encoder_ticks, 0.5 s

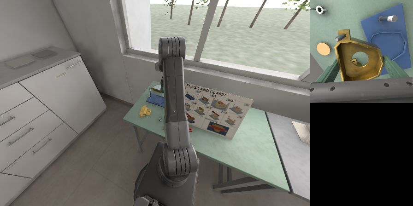R joints -30 53 65 0 57 -43, 633 260 959, 6 4 -100, -95 29 -5, 95. Torso joints 522. Base. Camera -94 36 1564, 62 29 -73, 42 -91 0
1703,2654,2792,2048,2697,1563,95,522,0,0,2048

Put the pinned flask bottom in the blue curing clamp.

1626,2658,2901,2050,2631,1452,85,522,0,0,2048
